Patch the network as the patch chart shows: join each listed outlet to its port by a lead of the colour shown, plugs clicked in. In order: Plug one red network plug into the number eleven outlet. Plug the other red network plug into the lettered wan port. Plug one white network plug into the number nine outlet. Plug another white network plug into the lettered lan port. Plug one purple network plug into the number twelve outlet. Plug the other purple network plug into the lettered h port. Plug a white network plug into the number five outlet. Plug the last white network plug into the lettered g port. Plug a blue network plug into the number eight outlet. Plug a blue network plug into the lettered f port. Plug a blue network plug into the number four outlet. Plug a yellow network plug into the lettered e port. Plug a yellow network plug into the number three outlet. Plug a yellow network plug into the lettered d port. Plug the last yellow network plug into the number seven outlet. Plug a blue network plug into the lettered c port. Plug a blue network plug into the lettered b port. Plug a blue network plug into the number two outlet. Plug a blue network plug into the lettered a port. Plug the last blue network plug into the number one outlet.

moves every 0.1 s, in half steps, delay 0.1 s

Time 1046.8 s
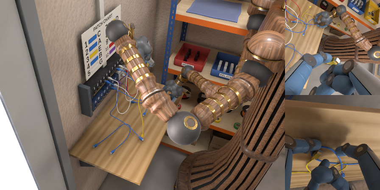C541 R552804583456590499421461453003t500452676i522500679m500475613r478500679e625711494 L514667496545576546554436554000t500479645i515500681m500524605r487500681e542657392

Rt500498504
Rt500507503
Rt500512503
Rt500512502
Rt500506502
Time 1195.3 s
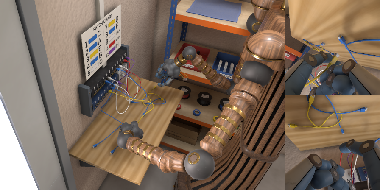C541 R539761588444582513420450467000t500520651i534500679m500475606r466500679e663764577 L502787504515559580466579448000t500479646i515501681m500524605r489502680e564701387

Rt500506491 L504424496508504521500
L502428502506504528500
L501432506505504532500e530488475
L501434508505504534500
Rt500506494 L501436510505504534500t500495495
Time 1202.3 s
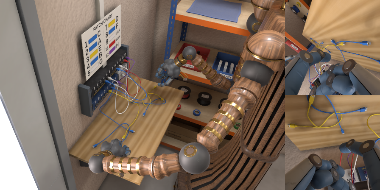C541 R539761588444582513420450467000t500520649i534500679m500476606r466500679e663764577 L485778463529557577480582447000t500479645i519500679m500524604r482500678e557692388

Rt500506494 Lt500495495
Rt500506493 Lt500495495
Rt500506491 Lt500495495
Lt500495495
hold
Ri492500500r508500500 Lt500495492
Rr508500501
Rt500506494i492500500r508500500 Lt500495492
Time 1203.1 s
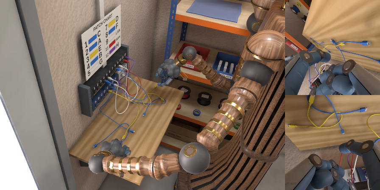C541 R539761588444582513420450467000t500520649i531500679m500476606r469500679e663764577 L485778463529557577480582447000t500479646i519500679m500524605r480500678e557692388

Rt500506495r505500500
Rt500506494 Lt500495494
Lt500495495
Rt500506492 Lt500495495
Rt500506492 Lt500495495
Rt500506492 Lt500495495
hold
Lt500495492
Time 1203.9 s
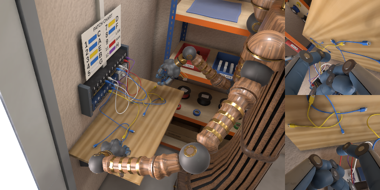C541 R539761588444582513420450467000t500520649i525500679m500476607r475500679e663764577 L485778463529557577480582447000t500479647i519500679m500525605r480500678e557692388

Rt500506494
Rt500505495 Lt500495492
hold
R504500498504498500500t500506493 Lt500495494
R505504493508496497500t500506492 Lt500495495
R509508487514492497500t500506492 Lt500495495
R512510481520486496500t500506492 Lt500495495
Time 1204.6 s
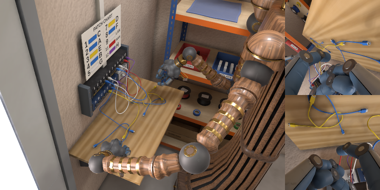C541 R539762587445582514420452464000t500520650i525500679m500476607r475500679e663764576 L485778463529557577480582447000t500479646i519500679m500525604r480500678e557692388

R514514477524484494500 Lt500495495
R516516473525482492500e510502501
R516518473528482494500t500506494e512502501 Lt500495492
R516518473528482494500t500506495 L502498502
R516516473530480493500 Lt500495492
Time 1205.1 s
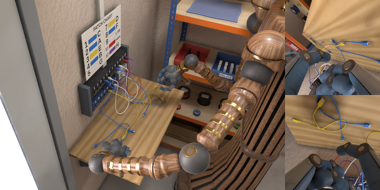C541 R542765581446581523424465445000t500520649i525500679m500475606r475500679e668764575 L485778463529557577480582447000t500479648i519500679m500524605r480500678e557692388

R517516470529480491500t500506493
R518518472527482492500 Lt500495494
R516518473528482494500t500506492 Lt500495495
R512518473528480494500t500506491 Lt500495495
R507520471528480494500 Lt500495495
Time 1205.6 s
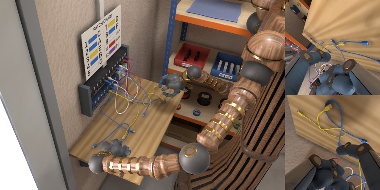C541 R546770573447577535435489425000t500520650i525500679m500476607r475500679e673764574 L485778463529557577480582447000t500479646i519500679m500525604r480500678e557692388

R502520472528482494500 Lt500495495
R492522473528482494500t500506494
R482522474528480494500 Lt500495492
R475524472527480492500t500506495
R473524472527482492500t500506494 Lt500495492
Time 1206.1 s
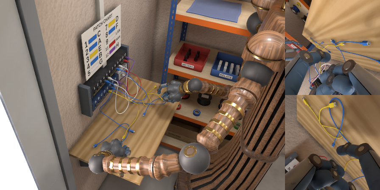C541 R544777565444569546452518414000t500520650i525500679m500476606r475500679e673764574 L485778463529557577480582447000t500479647i519500679m500524605r480500678e557692388

R471522472528480494500
R469522473528480494500 Lt500495494
R472522474528480494500t500506492 Lt500495495
R472524474528480494500t500506491 Lt500495495
R471524472528480494500 Lt500495495
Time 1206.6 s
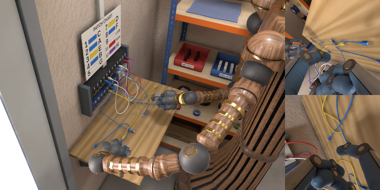C541 R535783557440559553470545416000t500520650i525500679m500476607r475500679e664765575 L485778463529557577480582447000t500479646i519500679m500525604r480500678e557692388

R471522472528480494500 Lt500495495
R471524472527480492500t500506494
R470524475525480492500 Lt500495492
R472522474526480494500t500505495
R476518476524482494500 Lt500495492
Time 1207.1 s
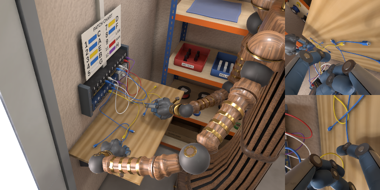C541 R526790549434549556489568428000t500520650i525500679m500476606r475500679e655764574 L485778463529557577480582447000t500479647i519500679m500524605r480500678e557692388

R480516482520486494500
R487512489514490497500t500506493 Lt500495494
R493508493508492497500t500506492 Lt500495495
R498502496t500506492 Lt500495495
R500498500500498500500t500506492 Lt500495495
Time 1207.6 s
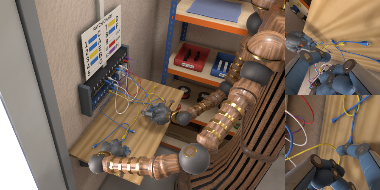C541 R520794545429543556501580440000t500520649i525500679m500476607r475500679e650763574 L485778463529557577480582447000t500479646i519500679m500525604r480500678e557692388

Lt500495495
hold
Rt500506494 Lt500495492
R498502504t500506495
R493506509500500502500 Lt500495492
R485512515498502502500
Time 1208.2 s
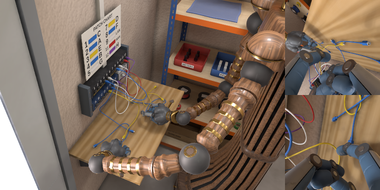C541 R519795545428542555501580440000t500520651i525500679m500475606r475500679e650763574 L485778463529557577480582447000t500479645i519500679m500524605r480500678e557692388

R478516522496502502500t500506493 Lt500495494
R474518524t500506492 Lt500495495
R474518524498500502500t500506491 Lt500495495
R474518522498502502500 Lt500495495
R478516522496502502500 Lt500495495
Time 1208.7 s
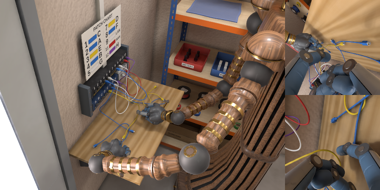C541 R512800551428542556498579439000t500520649i525500679m500476606r475500679e647763574 L485778463529557577480582447000t500479647i519500679m500525604r480500678e557692388

R483512518t500506494
R491508513498500502500 Lt500495492
R497502506t500505495
Lt500495492
Rt500506493
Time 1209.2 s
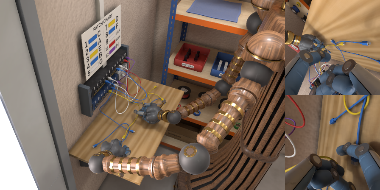C541 R508803554428542556497578437000t500520651i525500679m500475606r475500679e644762575 L485778463529557577480582447000t500479645i519500679m500524605r480500678e557692388

Lt500495494
Rt500506492i492500500r508500500 Lt500495495
Rt500506491 Lt500495495
Ri492500500r508500500 Lt500495495
Ri492500499r508500499 Lt500495495
Rt500506494i492500499r508500499
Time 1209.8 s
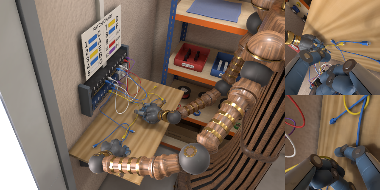C541 R508803554428542556497578437000t500520648i518500679m500476606r482500680e644762575 L485778463529557577480582447000t500479647i519500679m500525604r480500678e557692388

Ri492500499 Lt500494492
Rt500505495i496500500
Rt500506494i498500500 Lt500495492
Rt500506491 Lt500495493
Rm500498505
Lt500495495
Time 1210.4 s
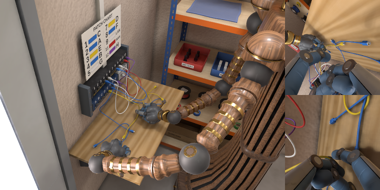C541 R508803554428542556497578437000t500520649i510500679m500476607r490500679e644762575 L485778463529557577480582447000t500479646i519500679m500524604r480500678e557692388

hold
Lt500495495
Ri497500499r503500499 Lt500495495
Rt500506494i497500498
Rt500506495m500499506 Lt500494492
hold
Rt500506494
Rt500506491 Lt500495493
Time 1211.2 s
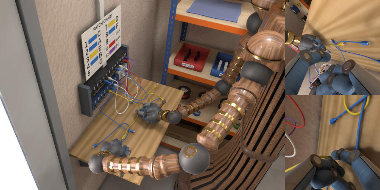C541 R508803554428542556497578437000t500521648i509500678m500476607r491500678e644762575 L485778463529557577480582447000t500479646i519500679m500524604r480500678e557692388

Rm500498505
Lt500495494
Lt500495495
Lt500495495
Rt500505494 Lt500495495
hold
Rt500505495m500499506 Lt500494491
R502498500
R503496494498500500500t500506494 Lt500495492
R507492485496500500500t500506491
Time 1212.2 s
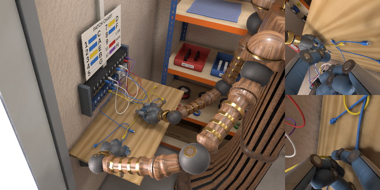C541 R508803554428542556497578437000t500520648i509500678m500476607r491500678e644762575 L485778463529557577480582447000t500479646i519500679m500524605r480500678e557692388

R512486473494500499500 Lt500495494
R515484463492500499500 Lt500495495
R518480454488502499500 Lt500495495
R519474446486502499500 Lt500495495
R517470444484502497500t500506494 Lt500495495
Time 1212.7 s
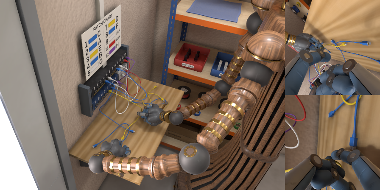C541 R511799545429546553497573432000t500521646i509500678m500476606r491500678e643762574 L485778463529557577480582447000t500479647i519500679m500525604r480500678e557692388

R515466444482502498500
R511460447480502498500t500505495 Lt500495491
R512454449478502498500t500505495
R508450449476502498500t500506494 Lt500495492
R508448451474502498500t500506491
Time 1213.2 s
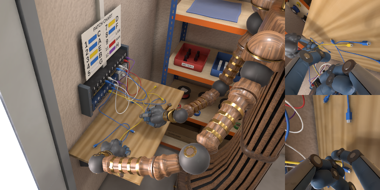C541 R515790529431556545497560420000t500520648i509500678m500476607r491500678e638761571 L485778463529557577480582447000t500479645i519500679m500524605r480500678e557692388

R506446455474502498500t500506491
R504444459476502498500 Lt500495495
R501444468478502498500 Lt500495495
R500444476478502498500 Lt500495495
R500444482480502498500t500505494 Lt500495495
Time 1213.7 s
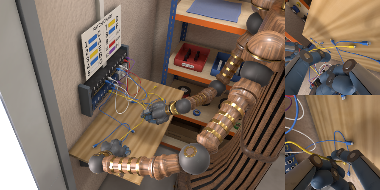C541 R516775516432567531496539408000t500521646i509500678m500476606r491500678e631758569 L485778463529557577480582447000t500479647i519500679m500525604r480500678e557692388

R499444486480502500500
R499444488480502500500t500505495 Lt500495492
R499446488480502498500t500506495
R497450488482502500500 Lt500495492
R499458492486502499500t500506491
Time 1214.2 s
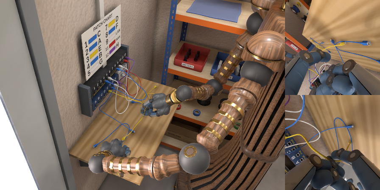C541 R515761511434573519495520402000t500520648i509500678m500476607r491500678e625756567 L485778463529557577480582447000t500479646i519500679m500524605r480500678e557692388

R501470494490500499500t500506491 Lt500495494
R502480496494500501500m500498505 Lt500495495
R502488500496500500500 Lt500495495
Lt500495495
Rt500505494 Lt500495495
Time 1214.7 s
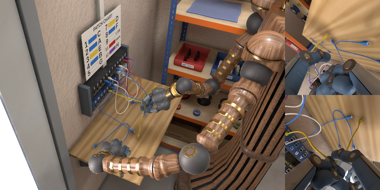C541 R515753509434574513494512401000t500521647i509500678m500476606r491500678e622755566 L485778463529557577480582447000t500479647i519500679m500525604r480500678e557692388

Rm500499506
Rt500505495 Lt500495492
hold
Lt500495492
Rt500506491
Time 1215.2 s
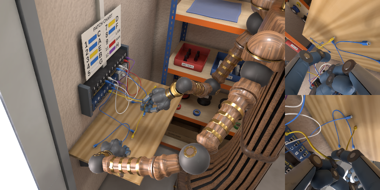C541 R515753509434574512494512401000t500520648i509500678m500476606r491500678e622755566 L485778463529557577480582447000t500479646i519500679m500524605r480500678e557692388

Lt500495494
Lt500495495
Lt500495495
Lt500495495
Rt500505494 Lt500495495
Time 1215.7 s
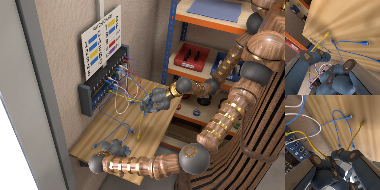C541 R515753509434574512494512401000t500521646i509500678m500476606r491500678e622755566 L485778463529557577480582447000t500479647i519500679m500525604r480500678e557692388

Rt500505495
Lt500495492
Rt500505495
Rt500506494 Lt500495492
Rt500506492
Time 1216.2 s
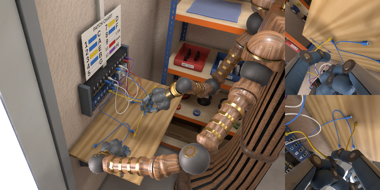C541 R515753509434574512494512401000t500520648i509500678m500476606r491500678e622755566 L485778463529557577480582447000t500479646i519500679m500524605r480500678e557692388

Rt500506491 Lt500495494
Lt500495495
Lt500495495
Rt500505494 Lt500495495
Lt500495495
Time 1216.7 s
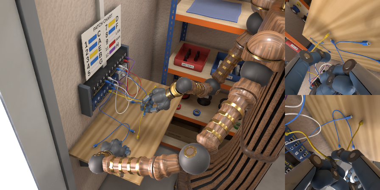C541 R515753509434574512494512401000t500521646i509500678m500476606r491500678e622755566 L485778463529557577480582447000t500479647i519500679m500525604r480500678e557692388

Rt500505495
Lt500495492
Rt500505495
Rt500506494 Lt500495492
Rt500506492
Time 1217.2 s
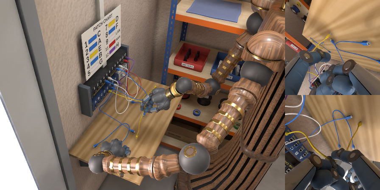C541 R515753509434574512494512401000t500520648i509500678m500476606r491500678e622755566 L485778463529557577480582447000t500479646i519500679m500524605r480500678e557692388

Rt500506491 Lt500495494
Lt500495495
Lt500495495
Rt500505494 Lt500495495
Lt500495495
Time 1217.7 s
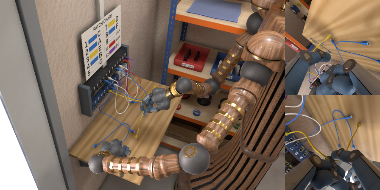C541 R515753509434574512494512401000t500521646i509500678m500476606r491500678e622755566 L485778463529557577480582447000t500479647i519500679m500525604r480500678e557692388

Rt500505495
L507502507t500495492
Rt500505495 L512508517
Rt500506494 L521518530498496502500t500495492
Rt500506492 L530524544497494506500
Rt500506491 L537532557497494506500t500495494
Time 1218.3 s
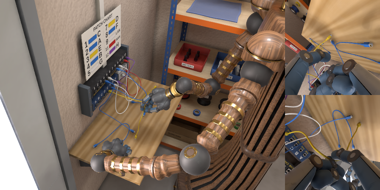C541 R514753509434574512494512401000t500520648i509500678m500476606r491500678e622755566 L487781467528558577480582446000t500479645i519500679m500524604r480500678e558693387

L544538566497494506500t500495495
L547542572497492508500t500495495
Rt500505494 L544542570495490508500t500495495
L542538563497492506500t500495495
Rt500505495 L537532555497494506500
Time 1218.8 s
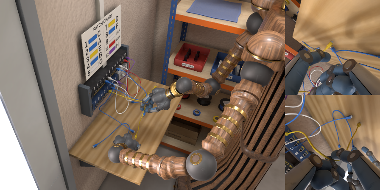C541 R515753509434574512494512401000t500521646i509500678m500476606r491500678e622755566 L498792485519562576478578442000t500479647i519500679m500525604r480500678e564698385

L528524542497496506500t500494492e507518505
Rt500505495 L519516528498496504500
Rt500506494 L512508517t500495492
Rt500506492 Lt500495493
Rt500506491
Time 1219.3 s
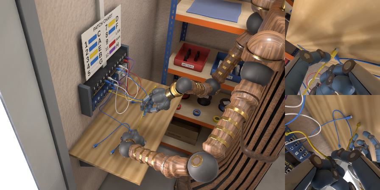C541 R515753509434574512494512401000t500520648i509500678m500476606r491500678e621755566 L504799495513564576478576439000t500479646i519500679m500524605r480500678e566702386

Lt500495495
hold
Rt500505494 L502500504t500495495
L503504508t500495495
Rt500505495 L505510516500498500500
L506514522500496502500t500494492
Rt500505495 L504516526500496502500
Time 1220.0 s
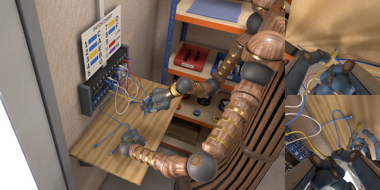C541 R515753509434574512494512401000t500521647i509500678m500475606r491500678e622755566 L504800496513564576478576439000t500479648i519500679m500524605r480500678e565703387

L504518526502496500500
Rt500506492 L504516522502496500500t500495493
Rt500506491 L505510514
L503504508500498502500t500495494
L502500504t500495495
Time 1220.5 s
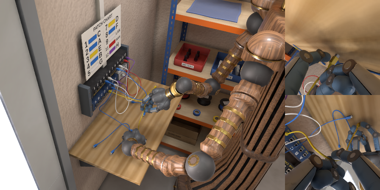C541 R515753509434574512494512401000t500521647i509500678m500476606r491500678e621755566 L505805502510563577480577440000t500479646i519500679m500525604r480500678e565707390

Lt500495495
Rt500505494 Lt500495495
Rt500505495
Lt500494491
Rt500505495
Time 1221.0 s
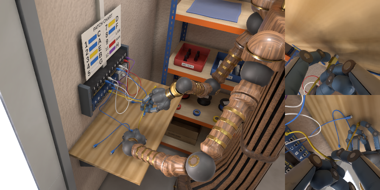C541 R515753509434574512494512401000t500520648i509500678m500475606r491500678e621755566 L505805503509563577480577440000t500479648i519500679m500524605r480500678e565707389

L502498502504502502500t500495492
Rt500506492 L502500502506504501500
Rt500506491 L502500502506502501500t500495494
L504498502504502502500t500495495
Lt500495495
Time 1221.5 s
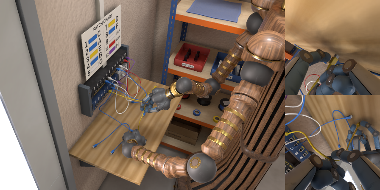C541 R515753509434574512494512401000t500521646i509500678m500476606r491500678e621755566 L505806503510560579478579443000t500479646i519500679m500525604r480500678e567710390

Rt500505494 Lt500495495
Lt500495495
Rt500505495 Li495500500r505500500
Lt500495491i492500499r508500499
Rt500505495 L502498502
